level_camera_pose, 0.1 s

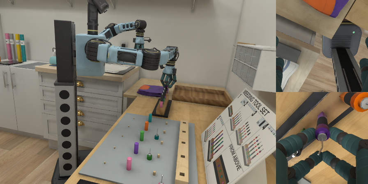R 217 324 1229, 0 100 0, 82 0 57, 12, tips 18 -14 130, 19 15 131, -19 6 128, -19 -5 127. L 15 168 1510, 0 100 0, 21 0 -98, 112, tips 19 66 131, 19 -66 131, -19 -66 131, -19 66 131. Base. Camera 466, 2 29 96, 100 -6 0
R554581557500600500582500557012t500500500i500500500m500500500r500500500 L504542628500600500521500402112t500500500i500500500m500500500r500500500 B500500500

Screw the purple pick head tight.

R552581556500600500599500512000t500515493i500475487m500487492r500513492
